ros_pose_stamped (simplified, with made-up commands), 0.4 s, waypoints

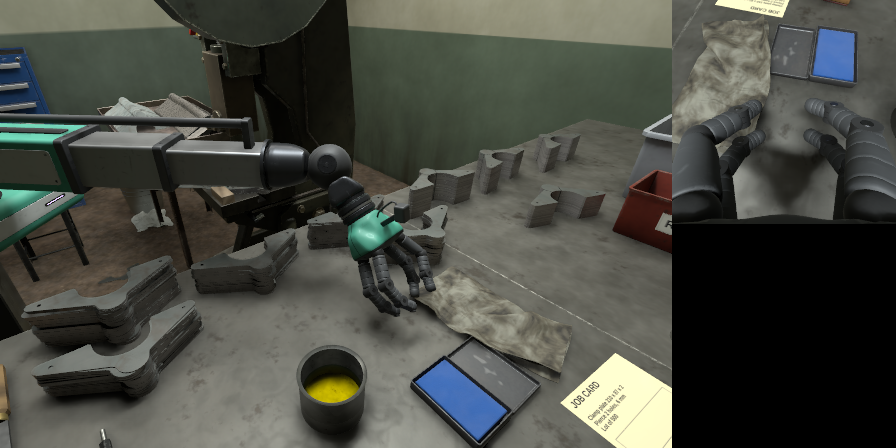R 952 -74 811, 59 -39 -71, -54 -84 2, 42, tips 18 -29 147, 18 29 147, -18 29 147, -18 -29 147. Camera 899 -538 1220, -12 85 -52, 99 14 -1
pose: {position: {x: 0.9519, y: -0.0735, z: 0.8115}, orientation: {x: 0.888, y: -0.257, z: 0.364, w: 0.116}}
gripper: {position: 0.0422}
thumb: {thumb_x: 0.0184, thumb_y: -0.0292, thumb_z: 0.1465}
index: {index_x: 0.0184, index_y: 0.0290, index_z: 0.1469}
middle: {middle_x: -0.0184, middle_y: 0.0293, middle_z: 0.1466}
ring: {ring_x: -0.0184, ring_y: -0.0291, ring_z: 0.1471}

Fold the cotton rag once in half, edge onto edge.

pose: {position: {x: 0.9680, y: -0.0585, z: 0.7936}, orientation: {x: 0.941, y: -0.078, z: 0.327, w: 0.038}}
gripper: {position: 0.0381}
thumb: {thumb_x: 0.0184, thumb_y: -0.0276, thumb_z: 0.1465}
index: {index_x: 0.0184, index_y: 0.0269, index_z: 0.1467}
middle: {middle_x: -0.0184, middle_y: 0.0271, middle_z: 0.1466}
ring: {ring_x: -0.0184, ring_y: -0.0269, ring_z: 0.1469}
